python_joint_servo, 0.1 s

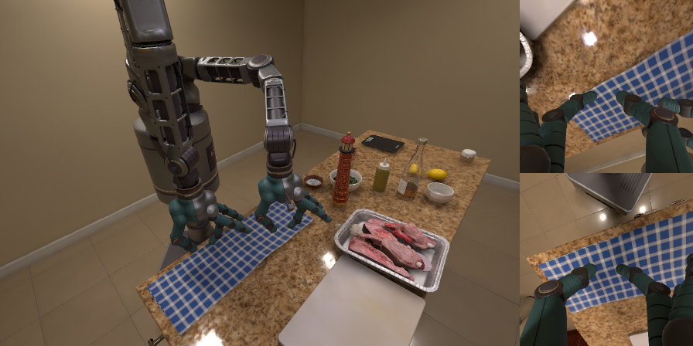R joints 43 27 -22 139 -47 0 -41, 208 -529 996, -3 3 -100, 89 45 -1, 42, tips 0 -37 232, 37 164 206, 0 34 235, -37 164 207. L joints -24 95 53 68 -81 73 103, 501 -469 1010, 2 0 -100, -98 -22 -2, 43, tips 0 37 232, 37 -164 206, 0 -34 235, -37 -164 207. Torso joints 324. Camera 466 -1155 1679, -4 84 -53, 100 1 -6
right.servo_j([0.743, 0.465, -0.392, 2.430, -0.823, 0.003, -0.710])
right.gripper.move(0.042)
right.move_thumb(0.000, -0.037, 0.232)
right.move_index(0.037, 0.164, 0.206)
right.move_middle(0.000, 0.034, 0.235)
right.move_ring(-0.037, 0.164, 0.207)
left.servo_j([-0.420, 1.660, 0.917, 1.185, -1.412, 1.278, 1.802])
left.gripper.move(0.043)
left.move_thumb(0.000, 0.037, 0.232)
left.move_index(0.037, -0.164, 0.206)
left.move_middle(0.000, -0.034, 0.235)
left.move_ring(-0.037, -0.164, 0.207)
torso.move(0.324)

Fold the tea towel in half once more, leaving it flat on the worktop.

right.servo_j([0.602, 0.504, -0.487, 2.465, -0.854, -0.037, -0.742])
right.move_index(0.037, 0.165, 0.206)
left.servo_j([-0.483, 1.689, 0.915, 1.099, -1.364, 1.306, 1.937])
left.move_thumb(0.000, 0.037, 0.231)
left.move_index(0.037, -0.163, 0.207)
left.move_middle(0.000, -0.035, 0.234)
